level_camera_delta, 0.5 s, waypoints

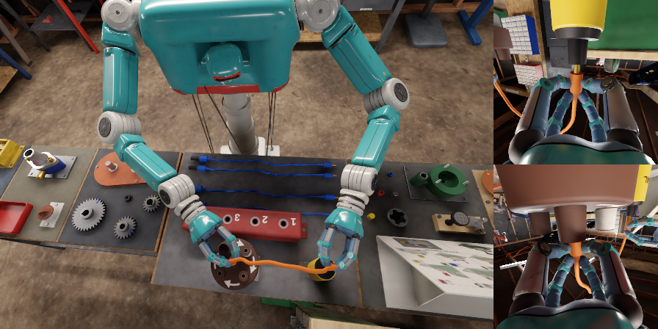R -86 584 54, 64 20 -74, 60 -73 31, 16, tips 0 -16 122, 16 0 123, 0 14 121, -10 0 122. L 144 590 43, -42 16 -89, 68 71 -19, 16, tips 0 17 122, 16 0 122, 0 -12 123, -12 0 123. Base. Camera 1628, -7 89 46, 100 8 0

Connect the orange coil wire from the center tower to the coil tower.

R500507502493507493485t500519488i468500477m500475483r527500479 L502505500501500501485t500480488i472500481m500529477r530500477 B500500500
